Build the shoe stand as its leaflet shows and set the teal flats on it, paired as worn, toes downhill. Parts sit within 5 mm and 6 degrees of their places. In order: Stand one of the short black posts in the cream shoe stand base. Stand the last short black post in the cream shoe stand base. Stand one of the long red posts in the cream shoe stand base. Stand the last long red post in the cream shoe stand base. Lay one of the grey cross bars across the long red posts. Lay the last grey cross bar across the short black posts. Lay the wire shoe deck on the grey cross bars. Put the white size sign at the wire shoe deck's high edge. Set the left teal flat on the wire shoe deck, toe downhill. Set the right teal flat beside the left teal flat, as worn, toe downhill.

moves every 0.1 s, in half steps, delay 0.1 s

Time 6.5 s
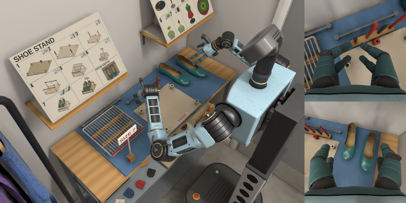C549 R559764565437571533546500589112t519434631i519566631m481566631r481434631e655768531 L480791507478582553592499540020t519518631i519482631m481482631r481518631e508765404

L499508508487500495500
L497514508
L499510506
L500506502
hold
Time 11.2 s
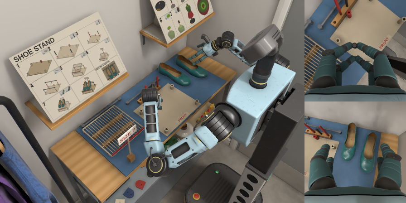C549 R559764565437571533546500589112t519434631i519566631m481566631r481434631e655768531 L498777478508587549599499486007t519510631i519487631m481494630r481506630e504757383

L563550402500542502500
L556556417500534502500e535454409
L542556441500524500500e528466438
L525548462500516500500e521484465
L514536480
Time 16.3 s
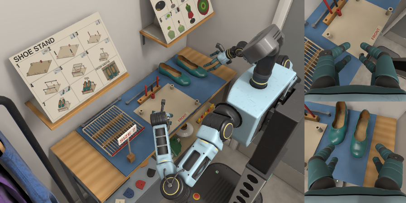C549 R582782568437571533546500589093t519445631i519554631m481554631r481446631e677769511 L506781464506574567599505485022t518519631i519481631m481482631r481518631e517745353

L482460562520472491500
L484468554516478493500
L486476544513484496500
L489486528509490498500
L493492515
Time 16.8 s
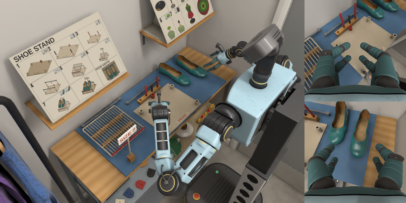C549 R582782568437571533546500589093t519445631i519554631m481554631r481446631e677769512 L503774476498565576600500503022t518519631i519481631m481482631r481518631e515752360

L499496506
hold
hold
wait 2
L504498501503498496500
L513494505505496483500
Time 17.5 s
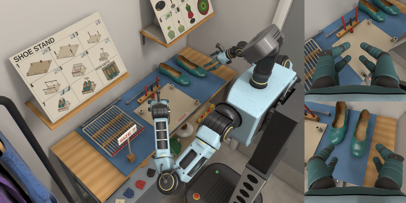C549 R582782568437571533546500589093t519445631i519554631m481554631r481446631e677769511 L502773478497564576600500504022t518519631i519481631m481482631r481518631e514754362

L528490513510490465500e504508503
L543482522517484442500e503510505
L555472531521476419500e503512507
L564460536524470395500e506518509
L568444541526466373500e508520512
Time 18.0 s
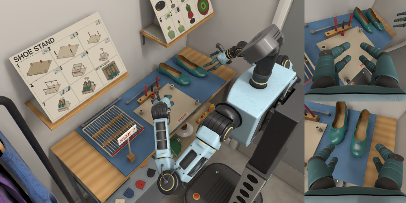C549 R582782568437571533546500589093t519445631i519554631m481554631r481446631e677769511 L510769482510555583592464513022t518519631i519481631m481482631r481518631e515756363

L565430543524464348500e512522512
L557414541520466327500e514526515
L540402538516468306500e513528519
L520398536509472288500e514532521
L494402531506480271500e516532523
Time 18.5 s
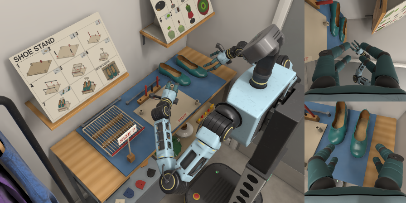C549 R582782568437571533546500589093t519445631i519554631m481554631r481446631e677769511 L522752491530515594496401517022t518519631i519481631m481482631r481518631e517760366

L468412529502488260500e520534524
L447432525501498252500e522534526
L429460523500506250500e521534528
L421490522502512248500
L422524524503514252500
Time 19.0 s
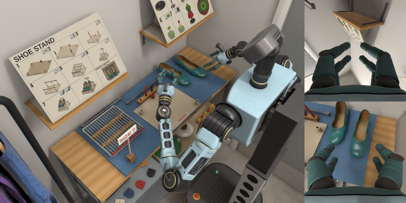C549 R582782568437571533546500589093t519445631i519554631m481554631r481446631e677769511 L513736498509473596404522515022t518519631i519481631m481482631r481518631e520766370

L432552526506514261500
L448576527506514271500e522528526
L469590527507512286500e518524526
L487596524506508302500e514520523
L506596521503504321500e514518521
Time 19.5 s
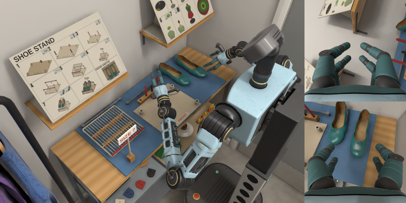C549 R582782568437571533546500589093t519445631i519554631m481554631r481446631e677769511 L500749504476485596534591522022t518519631i519481631m481482631r481518631e524772376

L519590520501502343500e511514518
L530578516498502367500e509510516
L530562512498500392500e506508513
L527546507497500418500
L520530504496500446500
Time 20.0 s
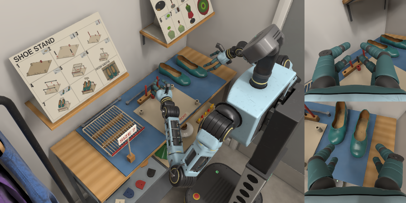C549 R582782568437571533546500589093t519445631i519554631m481554631r481446631e677769511 L504767508476512596596517521022t518519631i519481631m481482631r481518631e527776380

L512516500497500471500
L506506499
hold
hold
L500502500498498500500
L499506504494496499500
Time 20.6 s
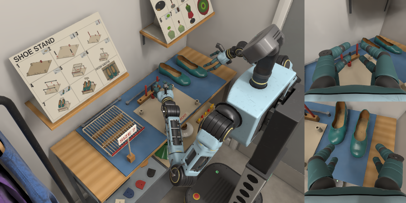C549 R582782568437571533546500589093t519445631i519554631m481554631r481446631e677769512 L506770508479517596598500521022t518519631i519481631m481482631r481518631e528776381

L497514516487490494500
L495524526476482487500
L495532538463472479500e527530597
L494534546452464473500e527526627
L495534550447458470500e523514653
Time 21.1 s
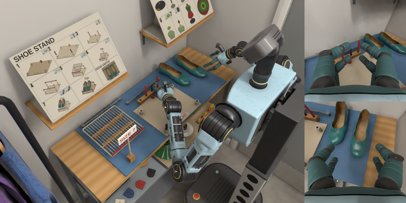C549 R582782568437571533546500589093t519445631i519554631m481554631r481446631e677769512 L505774512472530591595497530022t518519631i519481631m481482631r481518631e531780390

L496530552443456467500e518496666
L496528552443456467500e511476669
L495526550443458467500e506456664
L490532545447460470500e504444643
L487538538454466473500e500440620
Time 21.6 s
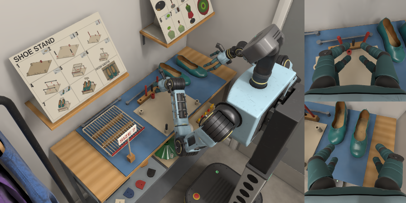C549 R582782568437571533547500589093t519445631i519554631m481554631r481446631e677769511 L503782523460569560580494559022t518519631i519481631m481482631r481518631e535779422

L485540528465474479500
L484538519478484488500
L486528510489492494500
L491518504
hold
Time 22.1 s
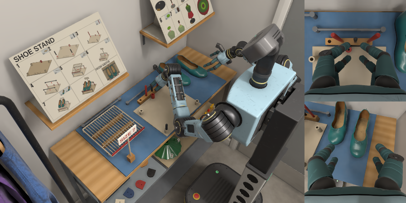C549 R582782568437571533546500589093t519445631i519554631m481554631r481446631e677769511 L500791529463586534568500573022t518519631i519481631m481482631r481518631e535770440

hold
hold
L498502498
L496508501
L491522506
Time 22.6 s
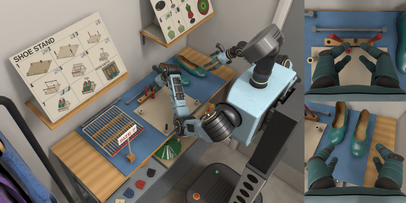C549 R582782568437571533546500589093t519445631i519554631m481554631r481446631e677769511 L499792530463587534568500574022t518519631i519481631m481482631r481518631e535770440

L486532510502500498500
L484538511
L484536511
L488528508
L491516504
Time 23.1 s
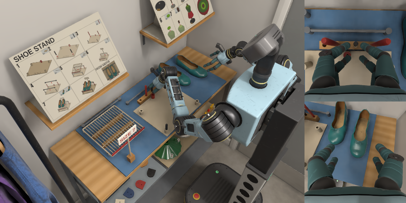C549 R582782568437571533546500589093t519445631i519554631m481554631r481446631e677769511 L497799532464587534568500574022t518519631i519481631m481482631r481518631e534769441

L496506501
hold
hold
Lt500495500i500505500r500495500
hold
Lt500495500i500506500r500495500
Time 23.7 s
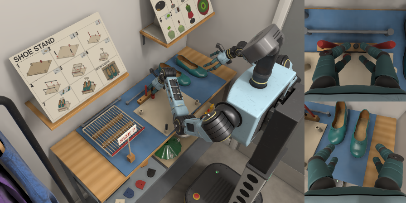C549 R582782568437571533546500589093t519445631i519554631m481554631r481446631e677769511 L496801533464587534568499574017t518516631i519483631m481481631r481516631e534768441

Lt500495500i500506500r500495500
Lt500495500i500506500r500495500
Lt500499500i500501500r500495500
Lr500495500
Lr500495500
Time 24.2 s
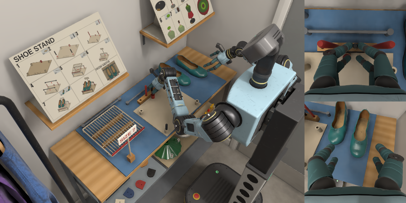C549 R582782568437571533546500589093t519445631i519554631m481554631r481446631e677769511 L496801533463587534568499574009t518513632i519487632m481481631r481509631e534769441

Lt500495498i500508497m500506498r500496498
Lt500491497i500513495m500511497r500493496
Lt500489496i500516493m500514495r500490494
L500494498
L500484498t500491496r500495497
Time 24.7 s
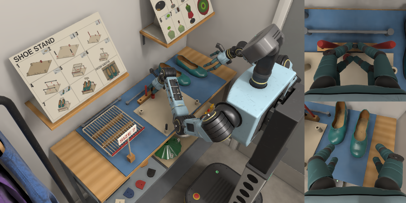C549 R582782568437571533546500589093t519445631i519554631m481554631r481446631e677769511 L496801533464587534568499574006t518511631i519488631m481489629r481501628e534769441

L501464496
L503444496500502500500
L514428490500508500500
L532422483500514502500
L558420470500526502500e499510486
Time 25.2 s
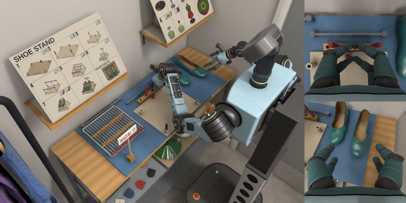C549 R582782568437571533546500589093t519445631i519554631m481554631r481446631e677769511 L497791533464586535570499572006t518511631i519488631m481489629r481502628e534768442

L585426457497534504500e502520476
L605442448497542504500e508528467
L616460444496548501500e515532464
L620480443496550499500e518534459
L620496443496552499500
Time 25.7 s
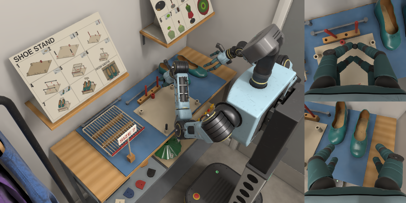C549 R582782568437571533546500589093t519445631i519554631m481554631r481446631e677769511 L516778524473586543586502551006t518511631i519488631m481489629r481502628e535772437

L622512445498552498500
L624524448498552498500
L623536450499548496500
L621542453499544496500
L609544459501538496500e522524449
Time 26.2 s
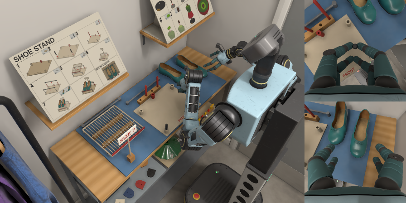C549 R582782568437571533546500589093t519445631i519554631m481554631r481446631e677769511 L542782513490586549598502517006t518511631i519488631m481489629r481502628e540779426

L592542466501530496500e516518456
L566534476501520496500
L544526484498514498500
L522518490
L509512496
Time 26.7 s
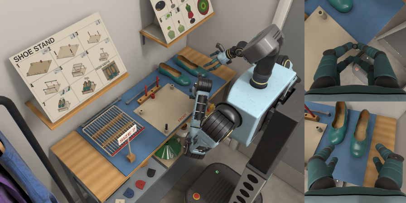C549 R582782568437571533546500589093t519445631i519554631m481554631r481446631e677769512 L557789508500586550600500500006t518511631i519488631m481489629r481502628e544783418

L503508496
hold
hold
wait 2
L502502500500500502500
L504504501499500504500
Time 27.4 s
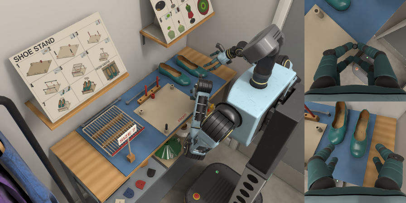C549 R582782568437571533546500589093t519445631i519554631m481554631r481446631e677769512 L558791508500587550600500499006t518511631i519488631m481489629r481502628e544783417

L504508501
L502510498
L500512498
L500512498
L500512498
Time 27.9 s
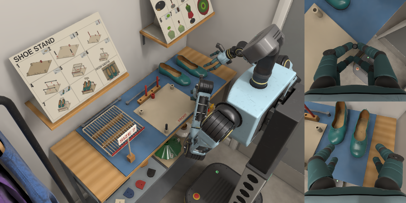C549 R582782568437571533546500589093t519445631i519554631m481554631r481446631e677769512 L559793508499587549600502499006t518511631i519488631m481489629r481502628e544784417

L501512496
L501512496
L501512496
L500512498
L500512498
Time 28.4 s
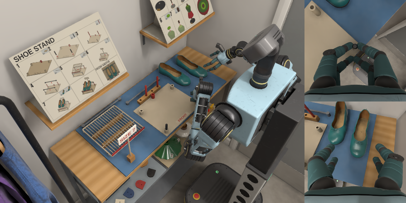C549 R582782568437571533546500589093t519445631i519554631m481554631r481446631e677769512 L559796508499587549600502499006t518511631i519488631m481489629r481502628e544784415

L500512498
L500512498
L500512498
L498512498
L499510496
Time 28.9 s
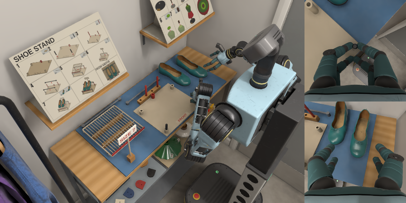C549 R582782568437571533546500589093t519445631i519554631m481554631r481446631e677769512 L559799509499587550600502499006t518511631i519488631m481489629r481502628e545784414

L499508496
hold
L500504498
hold
hold
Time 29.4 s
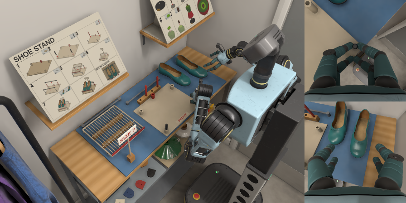C549 R582782568437571533546500589093t519445631i519554631m481554631r481446631e677769512 L559799508499587550600502499006t518511631i519489631m481489629r481502628e545784413

L498500498500500500500
hold
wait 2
L500498498
hold
hold
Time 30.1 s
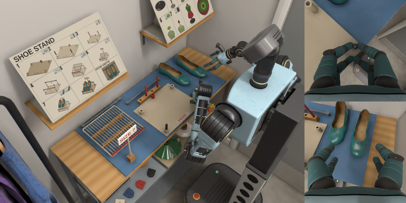C549 R582782568437571533546500589093t519445631i519554631m481554631r481446631e677769512 L559799508499587550600502499006t518511631i519489631m481489629r481502628e545784413

hold
hold
Lt500496499i500508497m500502499r500498499
Lt501500500i500501500m500499500r500501500
Lt500502500i500498500m500497500r500503500
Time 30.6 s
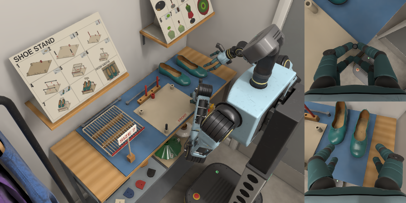C549 R582782568437571533546500589093t519445631i519554631m481554631r481446631e677769512 L559799509499587550600502499006t518511631i519488631m481489629r481502628e545784413

Lt500504500i500496500m500495500r500505500
Lt500507499i500493499m500493500r500512501
Lt500506500m500496501r500513502
Li500496500m500498502r500510502
Lt500501500i500499500m500499501r500506501
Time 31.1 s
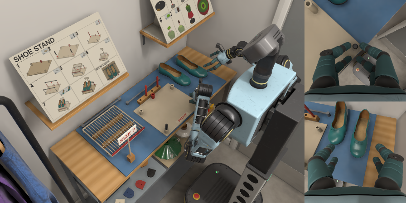C549 R582782568437571533546500589093t519445631i519554631m481554631r481446631e677769512 L559799509499587550600502499020t519518631i519482631m481483629r481512629e545784413

L501500496m500499501r500504501
L501498494
L500490488
L502474480
L500464478
